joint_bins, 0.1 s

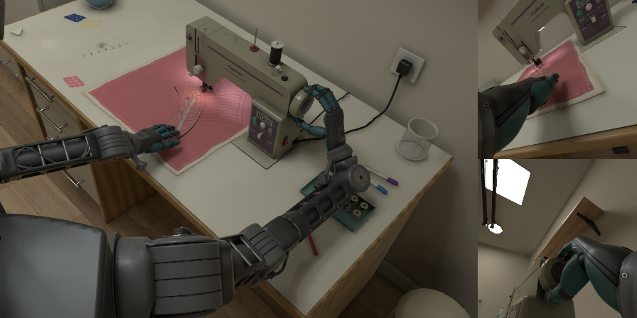R joints 29 23 52 53 116 -81 -74, 576 -575 186, 79 61 0, 21 -28 94, 69, tips 14 6 125, 21 90 125, 4 90 125, -13 83 122. L joints 65 -3 -91 60 35 -40 48, 599 -197 -21, 13 -11 -99, -79 58 -17, 30, tips 55 -104 75, 27 -143 97, 4 -153 102, -17 -145 97. Torso joints 337. Base. Camera -243 -246 924, 65 -14 -74, -13 -99 7

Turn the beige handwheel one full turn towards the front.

128 128 128 128 128 128 128 199 128 126 128 128 129 128 128 129 128 128 130 128 128 128 128 128 128 128 128 40 128 128 128 128 128 128 128 129 129 128 128 128 128 128 128 128
